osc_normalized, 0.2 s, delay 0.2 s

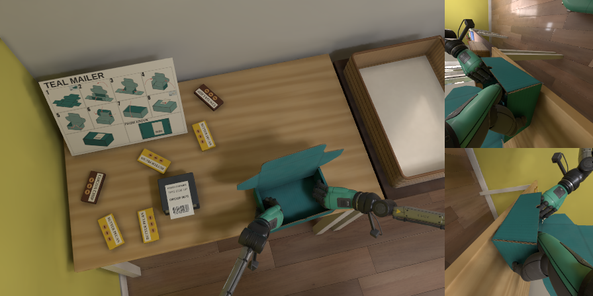R 594 83 844, 68 12 -72, -17 98 -1, 12, tips 16 40 124, 21 69 125, 4 66 124, -12 65 122, -27 68 109. L 537 298 844, 65 23 -73, -9 97 23, 8, tips 16 -35 124, 21 -58 126, 4 -58 124, -13 -53 121, -27 -55 109. Base. Camera 252 442 2121, 37 -2 -93, -5 -100 0

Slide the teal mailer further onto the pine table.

[0.000, 0.000, 0.000, 0.000, 0.000, 0.000, 1.00, 0.000, 0.000, 0.000, 0.000, 0.000, 0.000, 0.000, 0.000, 0.000, 0.000, 0.000, 0.000, 0.000, 0.000, 0.000, 0.000, 0.000, 0.000, 0.000, 0.000, 0.000, 1.00, 0.000, 0.000, 0.000, 0.003, -0.007, -0.005, 0.000, 0.000, 0.000, 0.000, 0.000, 0.000, 0.000, 0.000, 0.000, 0.000, 0.000, 0.000]
